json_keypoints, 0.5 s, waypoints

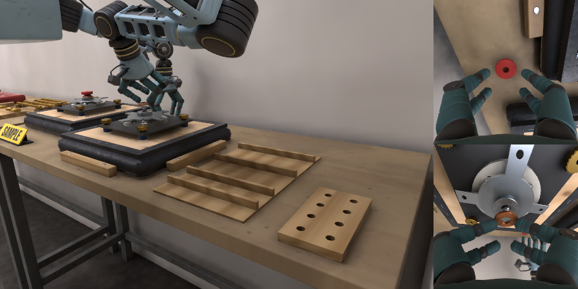R 379 -17 122, 43 8 -90, -17 99 0, 22, tips 19 -18 109, 19 20 110, -19 15 107, -19 -16 108. L 589 139 34, 0 0 -100, -98 17 0, 49, tips 18 33 131, 19 -33 131, -19 -33 131, -19 33 131. Base. Camera -182 -669 255, 76 58 -30, 60 -80 -3
{"right": {"points": [327.7, -26.5, 230.0, 382.9, -38.1, 122.1, 375.8, 3.1, 122.1], "thumb": [18.6, -18.4, 109.2], "index": [18.6, 19.6, 109.8], "middle": [-18.6, 14.9, 107.3], "ring": [-18.6, -15.8, 107.8]}, "left": {"points": [589.1, 139.1, 153.6, 555.0, 145.3, 33.6, 623.1, 133.3, 33.6], "thumb": [18.4, 32.7, 131.3], "index": [18.6, -32.6, 131.2], "middle": [-18.6, -32.8, 130.8], "ring": [-18.6, 32.6, 131.3]}, "base": [0.0, 0.0, 0.000]}

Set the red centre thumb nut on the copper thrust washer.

{"right": {"points": [327.7, -27.9, 221.4, 381.5, -31.7, 113.4, 376.7, -5.1, 113.5], "thumb": [18.7, -15.8, 107.8], "index": [18.6, 14.0, 106.9], "middle": [-18.6, 15.2, 107.4], "ring": [-18.6, -16.1, 107.5]}, "left": {"points": [589.0, 139.1, 153.6, 554.9, 145.3, 33.6, 623.1, 133.3, 33.6], "thumb": [18.4, 32.9, 131.3], "index": [18.6, -32.9, 131.2], "middle": [-18.6, -32.7, 131.6], "ring": [-18.6, 32.2, 131.5]}}
